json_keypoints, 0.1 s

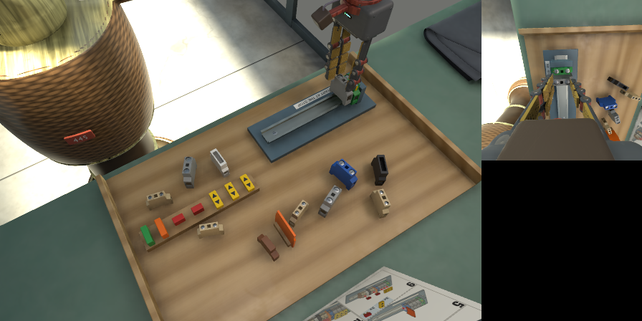R 325 576 111, 4 1 -100, 98 19 4, 37. Camera 738 235 644, -48 12 -87, 33 94 -5
{"arm": {"points": [320.6, 574.7, 231.3, 297.2, 570.6, 110.3, 353.0, 581.4, 112.5]}}

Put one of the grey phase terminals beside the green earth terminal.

{"arm": {"points": [320.7, 576.7, 230.3, 302.0, 573.7, 109.5, 348.1, 582.6, 111.3]}}
